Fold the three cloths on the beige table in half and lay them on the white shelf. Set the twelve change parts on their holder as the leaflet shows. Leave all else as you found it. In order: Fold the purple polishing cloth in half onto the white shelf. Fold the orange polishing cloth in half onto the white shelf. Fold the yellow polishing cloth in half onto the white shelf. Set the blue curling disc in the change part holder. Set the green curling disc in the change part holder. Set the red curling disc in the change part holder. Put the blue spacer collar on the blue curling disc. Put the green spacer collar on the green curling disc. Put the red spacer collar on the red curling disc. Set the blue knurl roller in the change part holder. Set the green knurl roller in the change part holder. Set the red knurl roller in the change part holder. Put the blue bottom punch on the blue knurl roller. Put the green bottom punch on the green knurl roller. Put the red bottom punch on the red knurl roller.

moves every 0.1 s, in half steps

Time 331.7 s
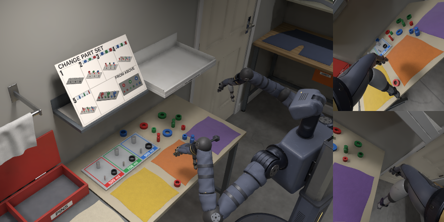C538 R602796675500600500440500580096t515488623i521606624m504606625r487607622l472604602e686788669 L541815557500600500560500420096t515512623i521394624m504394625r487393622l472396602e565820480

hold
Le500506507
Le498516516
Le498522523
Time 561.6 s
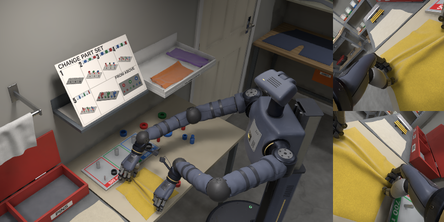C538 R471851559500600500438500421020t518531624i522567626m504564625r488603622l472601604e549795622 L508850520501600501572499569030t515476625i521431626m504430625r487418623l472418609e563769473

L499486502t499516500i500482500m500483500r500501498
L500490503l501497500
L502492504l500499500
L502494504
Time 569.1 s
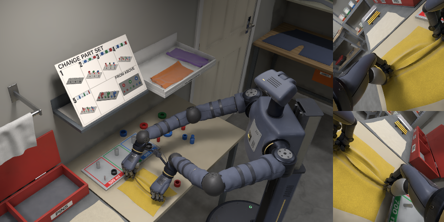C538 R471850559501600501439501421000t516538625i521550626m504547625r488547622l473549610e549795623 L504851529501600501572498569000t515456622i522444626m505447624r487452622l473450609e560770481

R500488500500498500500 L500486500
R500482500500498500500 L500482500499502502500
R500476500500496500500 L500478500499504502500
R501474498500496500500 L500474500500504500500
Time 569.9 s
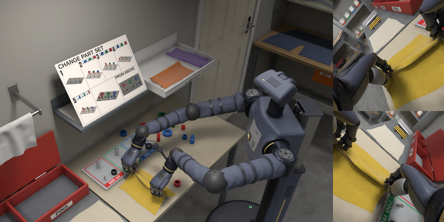C538 R471841559500600501442501419000t516538625i521550626m504547625r488547622l473549610e548791625 L504842529501600501575499567000t515455622i522444626m505447624r487452622l473450609e560765480

hold
R500502500
L500498500500502500500
R500500500
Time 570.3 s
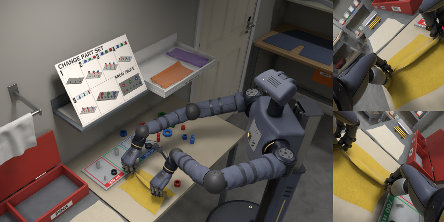C538 R471841559501600501442501419000t516538625i521550626m504547625r488547622l473549610e548791625 L504842529501600501575499566000t515455622i522444626m505447624r487452622l473450609e561765479

hold
R500498500 L500498500
R500488500 L500490500
R500476500 L500478500
R500466500 L502466501
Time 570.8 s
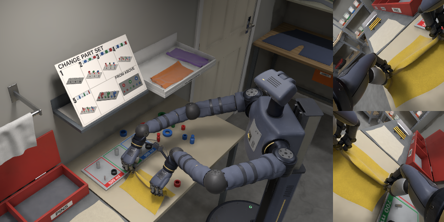C538 R471839559500600501442501419000t516538625i521550626m504547625r488547622l473549610e548790625 L503839529501600501575499566000t515455622i522444626m505447624r487452622l473450609e561763479

R502460501 L502458501
R500454500 L500456500
R500454500 L501456498
R501456498 L502456497
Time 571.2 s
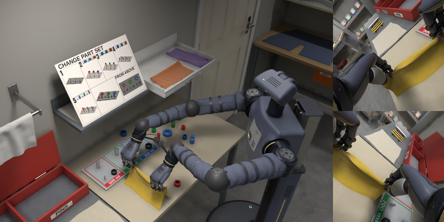C538 R471829559500600501442501419000t516538625i521550626m504547625r488547622l473549610e547786626 L504830529501600501575499566000t515455622i522444626m505447624r487452622l473450609e562759478

R501456496 L501456496e506472495
R503458490 L503458492
R506460485 L505460486
R512468477 L511468476
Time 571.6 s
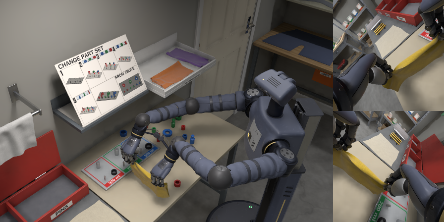C538 R472820557500600501442501419000t516538625i521550626m504547625r488547622l473549610e546781625 L504821527500600501575499566000t515455622i522444626m505447624r487452622l473450609e564754475

R516476472 L516476469
R515484474 L515484474
R510492480 L512490481
R506498489 L507496490
